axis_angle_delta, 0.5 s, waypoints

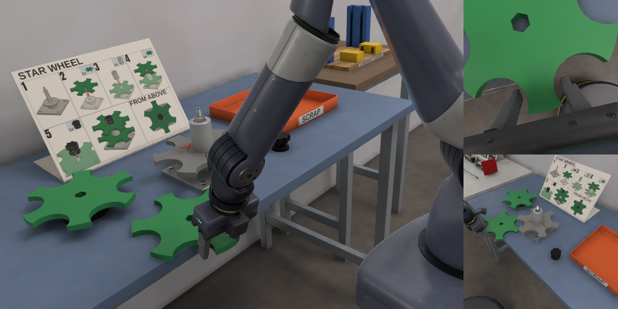R 395 268 2, 37 0 -93, 1 -100 1, 61. Base. Camera -202 621 519, 75 -50 -43, -59 -80 -9

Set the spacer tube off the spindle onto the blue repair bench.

position: 0.1 -0.1 1.9; rotation: 0.85 -0.12 0.52 0.4; gripper: 7.2
base: 0.0 -0.1 0.0
